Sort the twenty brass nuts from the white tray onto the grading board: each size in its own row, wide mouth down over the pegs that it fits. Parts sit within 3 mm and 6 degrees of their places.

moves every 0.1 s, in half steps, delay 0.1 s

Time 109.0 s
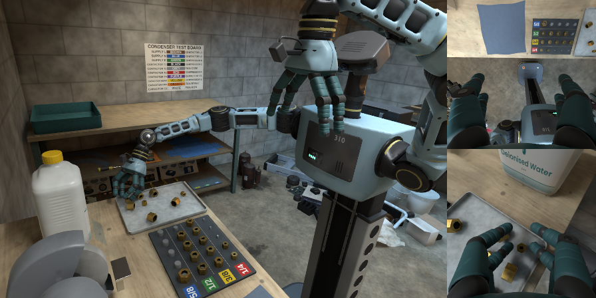C523 R417636456474577441408500540024t519480631i519521631m481521631r481480631e501579519 L538533370500600500449500586112t519566631i519434631m481434631r481566631e607511373

Ri500495500m500495500
Rt500503499i500496499m500496499r500505499
Rt500509496i500485494m500485494r500516494
R504492499t500501500i500498500m500497500r500502500
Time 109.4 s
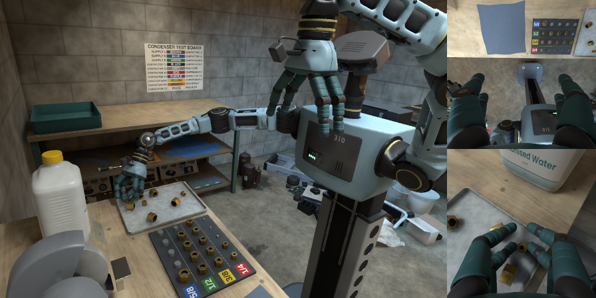C523 R418638456475577441408500539013t519486631i519515631m481516631r481485631e501580518 L538533370500600500449500586112t519566631i519434631m481434631r481566631e607511373

R504470499t500499501r500501500
R509446495
R540440479500502500500m500497500
R576452461m500496499e516460558
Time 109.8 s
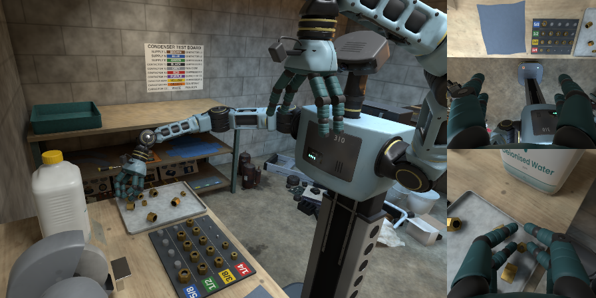C523 R418633456475577441408500540010t519487631i519513631m481516632r481485632e501577521 L538533370500600500449500586112t519566631i519434631m481434631r481566631e607511373

R609472447500504500500r500502499
R624486440m500496499r500503499
R627494437499502498500m500496499
R626498435499502498500m500496499
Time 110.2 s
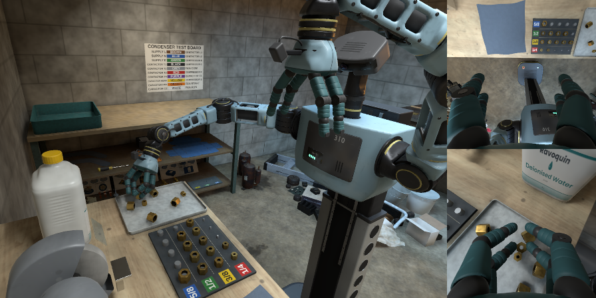C523 R435628447473577442409500542011t519486631i519513631m481515632r481485632e505571532 L538533370500600500448500586112t519566631i519434631m481434631r481566631e607512373

R626500433499502498500r500504499
R628498432499504498500m500495498
R628498432
R628498434500502500500r500505498e493486483
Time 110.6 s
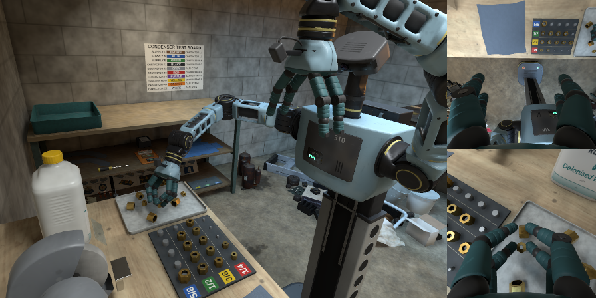C523 R456628435472577443410500544011t519486631i519513631m481515632r481485632e506570534 L538533370500600500448500586112t519566631i519434631m481434631r481566631e607512373

R626498435500502500500e487490473 Le498500501
R624498435500504500500r500506498
R624498435499504498500m500495498
R624500435r500506498
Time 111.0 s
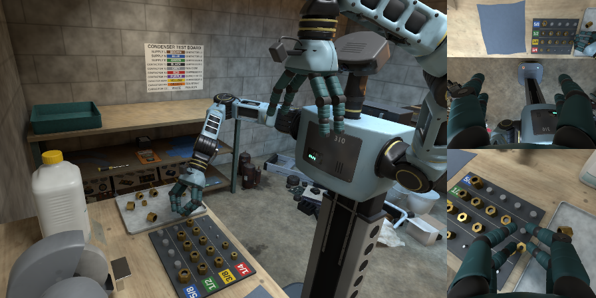C523 R478628424470577443411499546011t519486631i519513631m481515631r481485631e503568528 L538533369500600500449500586112t519566631i519434631m481434631r481566631e607511373

R619500439499502498500
R608506445500504500500
R578518461m500494498r500507498e483512440
R545530477e491514459
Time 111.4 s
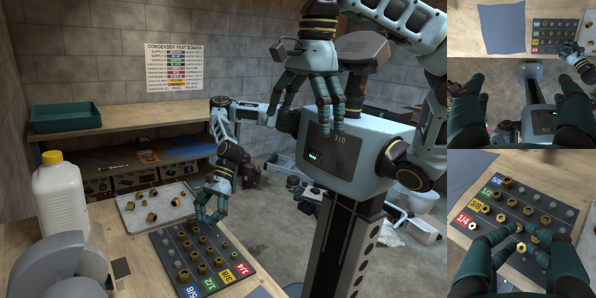C523 R498629414469577444412500548011t519486631i519513631m481514631r481485631e500570517 L538533369500600500449500586112t519566631i519434631m481434631r481566631e607511373

R520526491e496508480
R508516499
Rr500507497
Rr500508497
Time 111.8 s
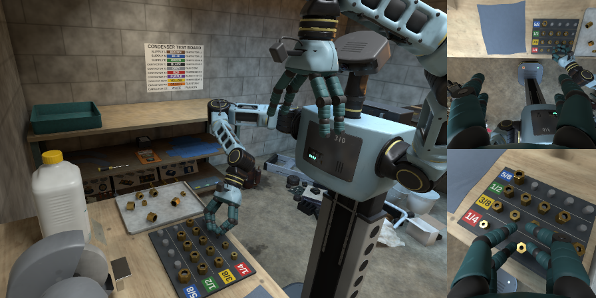C523 R501633412469577444412500548011t519486631i519513631m481514631r481485631e499571514 L538533369500600500449500586112t519566631i519434631m481434631r481566631e607511373

hold
Rm500493497
hold
R501498502
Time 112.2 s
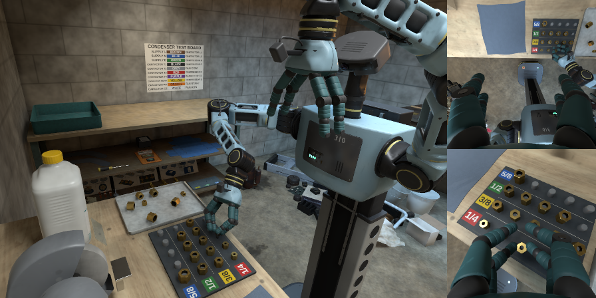C523 R501633412469577444412500548011t519486631i519513631m481515631r481486631e499571514 L538533369500600500449500586112t519566631i519434631m481434631r481566631e607511373

R499500503
Rr500508497
Rm500492498
hold
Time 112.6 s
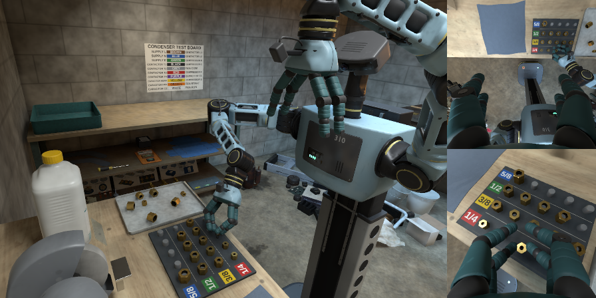C523 R501633412469577444412500548011t519486631i519513631m481515631r481486631e499571514 L538533369500600500448500586112t519566631i519434631m481434631r481566631e607511373

hold
Rr500509497
Rt500499500i500502500m500493497r500507497
R502500499
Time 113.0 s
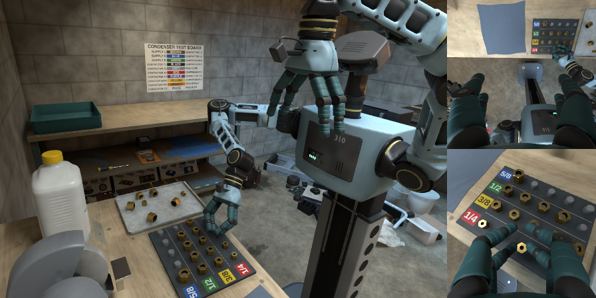C523 R501633412469577444412500548011t519486631i519513631m481515632r481486631e499571514 L538533369500600500449500586112t519566631i519434631m481434631r481566631e607511373

R501502497
R501506497t500499500
R502510499r500506498
R502512499m500494497
R503512501
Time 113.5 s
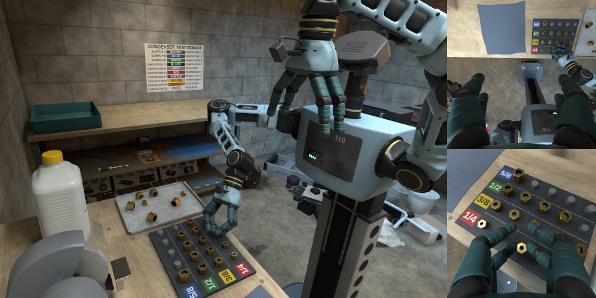C523 R501635412469577444412500548014t519485631i519515631m481515631r481486631e499572514 L538533369500600500449500586112t519566631i519434631m481434631r481566631e607511373

R503512501
R503508501m500494498
hold
hold
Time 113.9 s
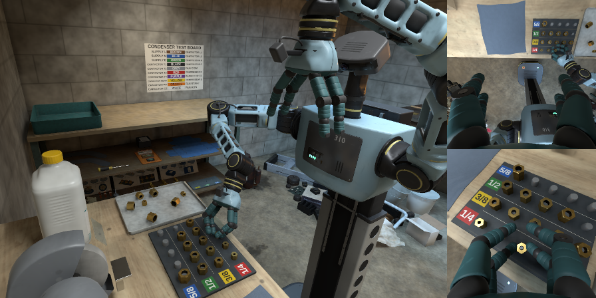C523 R501637412469577444412500548014t519485631i519515631m481515631r481486631e499573514 L538533369500600500449500586112t519566631i519434631m481434631r481566631e607511373

hold
Rt500498500i500502500m500496499r500503498
R503494501t500493500i500507500m500503499r500497499
R503474501i500507500m500504499r500495499
